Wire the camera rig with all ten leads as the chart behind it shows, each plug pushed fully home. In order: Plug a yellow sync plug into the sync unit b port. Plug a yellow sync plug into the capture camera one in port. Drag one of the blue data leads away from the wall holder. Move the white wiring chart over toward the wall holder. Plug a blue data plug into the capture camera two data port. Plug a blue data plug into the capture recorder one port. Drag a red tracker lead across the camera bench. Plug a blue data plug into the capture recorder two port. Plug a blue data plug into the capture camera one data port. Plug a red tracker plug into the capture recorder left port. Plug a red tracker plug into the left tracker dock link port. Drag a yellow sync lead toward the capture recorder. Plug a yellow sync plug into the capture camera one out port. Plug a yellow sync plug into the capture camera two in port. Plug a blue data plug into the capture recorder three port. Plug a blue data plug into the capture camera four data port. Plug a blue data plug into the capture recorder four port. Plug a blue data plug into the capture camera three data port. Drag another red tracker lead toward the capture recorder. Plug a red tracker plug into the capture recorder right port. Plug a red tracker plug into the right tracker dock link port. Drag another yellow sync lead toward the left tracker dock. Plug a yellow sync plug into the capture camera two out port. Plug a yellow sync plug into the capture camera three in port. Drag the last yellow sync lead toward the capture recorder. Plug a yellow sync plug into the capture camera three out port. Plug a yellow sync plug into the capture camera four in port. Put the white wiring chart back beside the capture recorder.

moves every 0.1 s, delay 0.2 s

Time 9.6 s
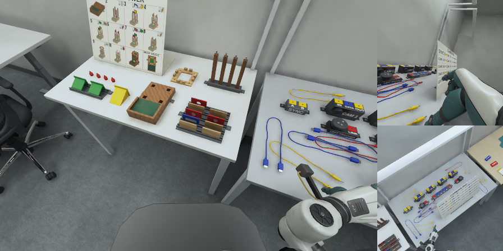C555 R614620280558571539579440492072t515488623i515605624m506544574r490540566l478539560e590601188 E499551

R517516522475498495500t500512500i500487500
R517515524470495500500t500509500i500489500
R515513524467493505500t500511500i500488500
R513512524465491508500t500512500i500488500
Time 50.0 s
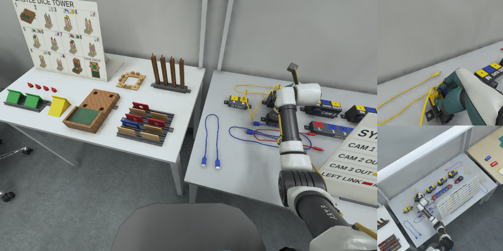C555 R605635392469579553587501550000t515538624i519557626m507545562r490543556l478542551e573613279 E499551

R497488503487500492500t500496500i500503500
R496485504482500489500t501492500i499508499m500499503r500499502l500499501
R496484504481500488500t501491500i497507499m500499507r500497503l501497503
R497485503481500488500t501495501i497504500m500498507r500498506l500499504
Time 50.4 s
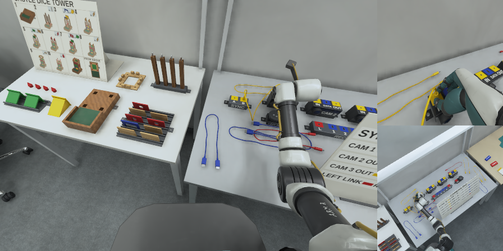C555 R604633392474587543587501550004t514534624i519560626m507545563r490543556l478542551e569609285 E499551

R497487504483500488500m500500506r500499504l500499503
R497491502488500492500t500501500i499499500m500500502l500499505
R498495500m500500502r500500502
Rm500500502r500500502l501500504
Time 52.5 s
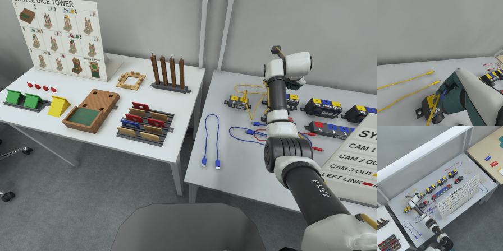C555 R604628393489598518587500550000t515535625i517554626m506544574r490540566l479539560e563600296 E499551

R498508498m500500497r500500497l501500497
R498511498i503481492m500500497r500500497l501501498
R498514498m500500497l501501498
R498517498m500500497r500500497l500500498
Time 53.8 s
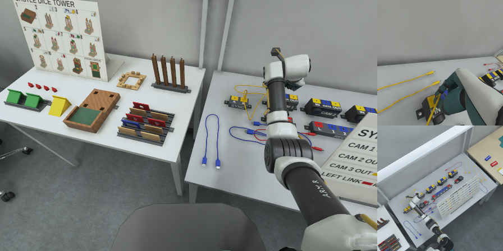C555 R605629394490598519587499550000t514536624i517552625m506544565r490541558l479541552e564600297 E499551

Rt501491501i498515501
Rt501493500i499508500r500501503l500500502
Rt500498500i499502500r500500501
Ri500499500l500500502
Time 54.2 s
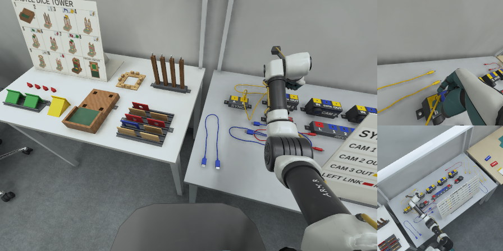C555 R604629393489598518587500550014t515527625i515567625m506544574r490540565l479540557e563600296 E499551

Rt500501500
R499492499t500503500i500498500l500499502
R499482499t501509498i501493498m500500499r500500499l501500500
R497468496500498499500t500503499i500497499m500499500r500501500l501500501
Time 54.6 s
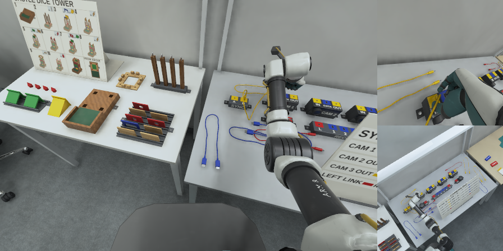C555 R604629393489598518587500550012t515528624i515566625m506544574r490540566l478539559e563600296 E499551

R494458492499495499500t500508498i501492498m500500499r500500498l500500499
R487460482497488498500t500499500i500501500m500500501r500500501l500500501
R476471468496481497500t501506499i501495499m500500499r500500499l500500499
R469488457494476496500t500497502i499503502m500500501r500500501l500500501
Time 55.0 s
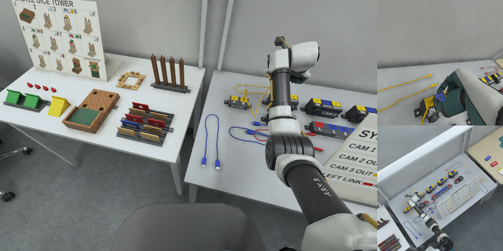C555 R602615390490598516583500555002t515535623i516559624m506544573r490540565l479539559e564599297 E499551

R468500457494475496500t500502500i500499500m500500499r500500499l500500499
R474508465495478497500t499497501i499504501m500500501r500500501l500500501
R482514476496482498500t499497501i499502501
R489513486497488498500
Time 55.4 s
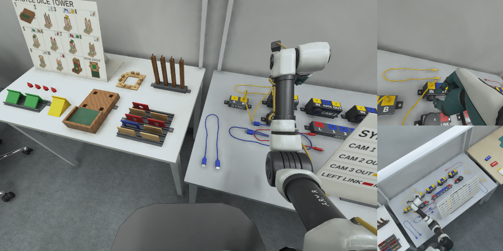C555 R591614375491599507563500578002t515535624i516560624m506543573r490540565l478539559e565609287 E499551

R495507494
hold
hold
R499498499
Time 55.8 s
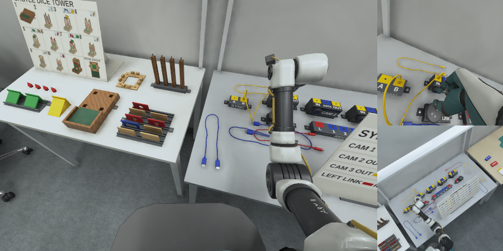C555 R589618372493600503554501584007t515531625i515562626m506543574r490540566l478539560e565612283 E499551

B500506498
B499517496
B499530492
B498542489
B498553486
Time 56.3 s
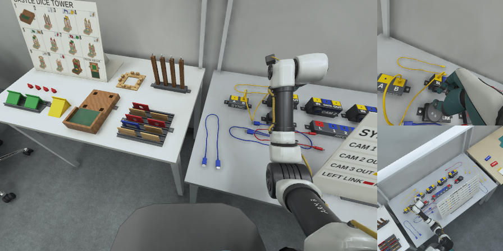C555 R588618372492600503554502584007t515531625i515562626m506543574r490540566l478539560e561612283 E499551

B498561485
B498565484
B498568483
B498567482
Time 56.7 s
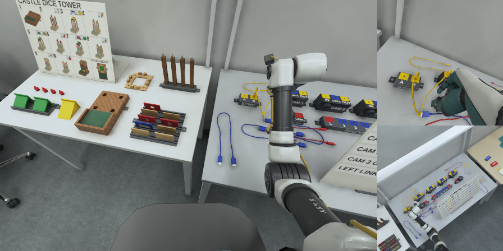C555 R588617372493600503554501584007t515531625i515562626m506543574r490540566l478539560e561612283 E499551

B498566482
B498561484
B498554486
B498545488
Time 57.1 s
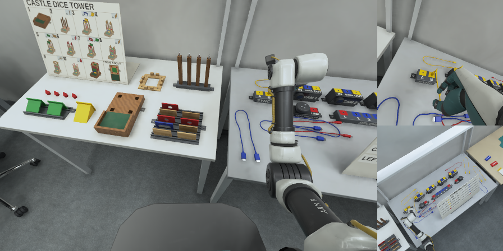C555 R589618372493600503554501584007t515531625i515562626m506543574r490540566l478539560e563612283 E499551

B498534491
B499522495
B500509498
hold
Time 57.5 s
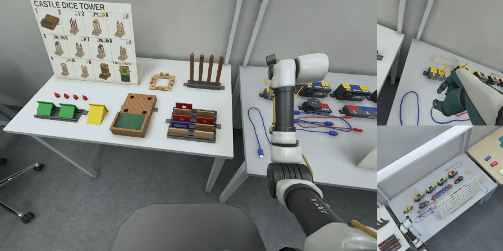C555 R590618372493600503554501584007t515531625i515562626m506543574r490540566l478539560e567612283 E499551

hold
hold
hold
hold
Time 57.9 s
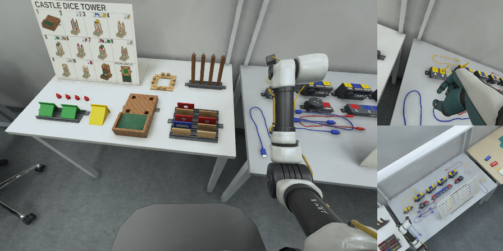C555 R589618372492600503554502584007t515531625i515562626m506543574r490540566l478539560e565612283 E499551

hold
hold
hold
hold
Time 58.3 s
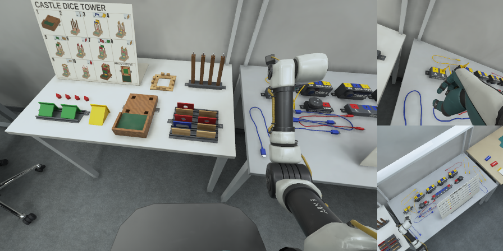C555 R589618372493600503554501584007t515531625i515562626m506543574r490540566l478539560e565612283 E499551

Rt500496501i499506501
R498498499t500483502i499520502
Rt501471501i499531500
Rt500464497i499532497
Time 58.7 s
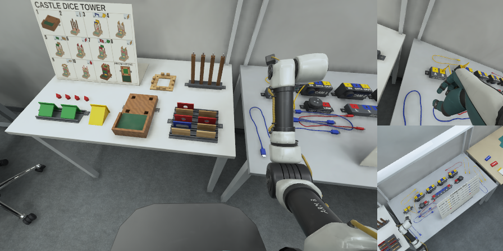C555 R589618372493600503554501584011t514529625i515566627m506543574r490540566l478539560e565612283 E499551

Rt500473496i501523496
Ri501513497
hold
hold
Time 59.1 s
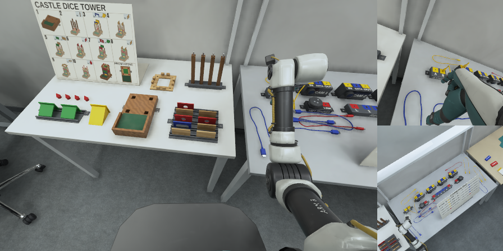C555 R589618372493600503554501584064t515494624i514601625m506543574r490540566l478539560e565612283 E499551

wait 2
R497506503500495499500t500510502i500494502
R495516509500489497500t500516500i500488502
R492528515499483496500t500515497i500485500
R490535519499478495500t500511492i500488496
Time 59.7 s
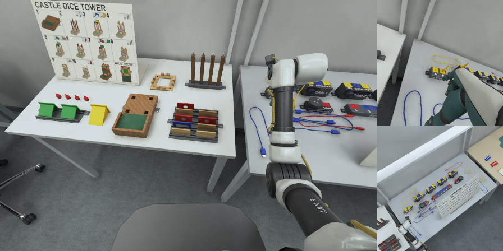C555 R588619373493600503551501586064t515494624i515602625m506543574r490540566l478539560e565612283 E499551

R489539521499476495500t501511485i500489487
R489538520499476494500t501511486i501488484
R491531516500481495500t501512491i501490488
R493522512500486496500t501511496i502490494
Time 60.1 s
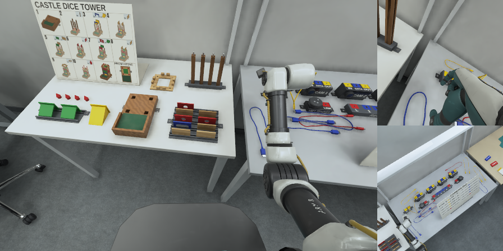C555 R585633380499600500525501597036t516513613i515582616m506543574r490540566l478539560e563612284 E499551

R496511506501492498500t501512499i501491499
Ri501488500
Rt501505500i501495500
Ri501495500
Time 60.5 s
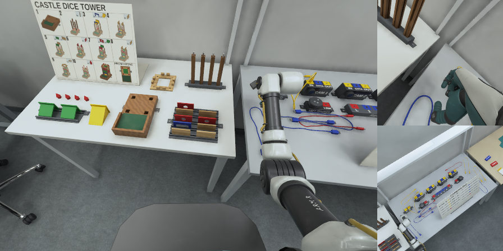C555 R584642384504600500508500600015t517527607i517569608m506543574r490540566l478539560e561611285 E499551

Rt500495499i501498499
Rt500498499i501494498m500500498r500500498l501500498
Rt500502500i500499500m499500500r499500500l501500500
Rm500500501r500500501
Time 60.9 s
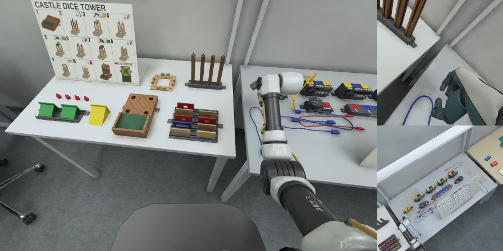C555 R584641384504600500508500600011t517527606i518563607m506543574r490540566l478539560e562612285 E499551

R499500499500501500500t500502500i499501501m500500501r500500501l500500501
R499508499500503500500t500503499i500496499m500500499r500500499l500500499
R499518500500505500500t500501500i499500500m500501500r500500499l500500499
R499525500500507500500i500501500m500500501r500500501l501500500
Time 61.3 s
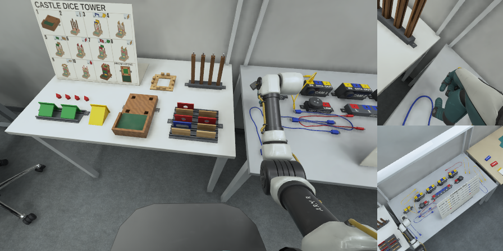C555 R584642384503600500509500600007t518531606i518562608m506543574r490540566l479539560e561612285 E499551

R499525500500507500500m500500501r500500501l500500501
R499520499500505500500
R499514499
R499507499
